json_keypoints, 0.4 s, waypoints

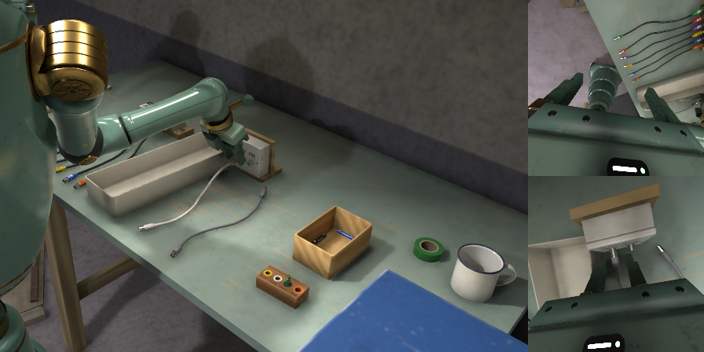R 366 -550 63, 26 -34 -90, -78 -62 1, 34. L 474 -41 323, 0 0 -100, 0 -100 0, 110. Camera -847 -371 781, 83 -17 -53, -17 -98 5
{"right": {"points": [334.9, -508.8, 171.7, 387.5, -532.7, 63.1, 345.2, -566.5, 63.6]}, "left": {"points": [473.7, -41.5, 443.4, 473.7, -106.5, 323.4, 473.6, 23.5, 323.4]}}

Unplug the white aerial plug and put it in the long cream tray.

{"right": {"points": [333.8, -509.0, 161.6, 386.6, -533.8, 53.7, 346.6, -565.7, 53.5]}, "left": {"points": [473.5, -41.4, 443.4, 473.6, -106.4, 323.4, 473.5, 23.6, 323.4]}}
